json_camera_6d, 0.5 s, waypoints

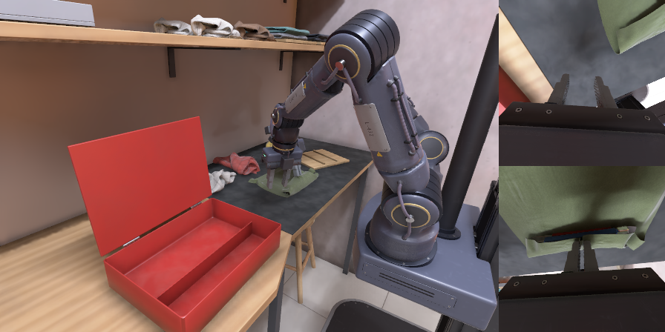R 182 25 1068, 24 96 15, 65 -27 71, 6. L 87 54 876, -9 85 52, 94 -11 34, 40. Base. Camera 471, 2 -93 -38
{"right": {"position": [0.182, 0.025, 1.068], "rotation": [-0.720, 0.072, 0.691, 0.652, -0.274, 0.707], "gripper": 0.006}, "left": {"position": [0.087, 0.054, 0.876], "rotation": [-0.342, -0.516, 0.786, 0.936, -0.111, 0.335], "gripper": 0.040}, "base": [0.000, 0.000, 0.000]}

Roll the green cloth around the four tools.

{"right": {"position": [0.172, 0.022, 1.076], "rotation": [-0.720, 0.070, 0.691, 0.652, -0.273, 0.707], "gripper": 0.006}, "left": {"position": [0.087, 0.054, 0.876], "rotation": [-0.342, -0.516, 0.785, 0.936, -0.111, 0.335], "gripper": 0.040}, "base": [0.000, 0.000, 0.000]}
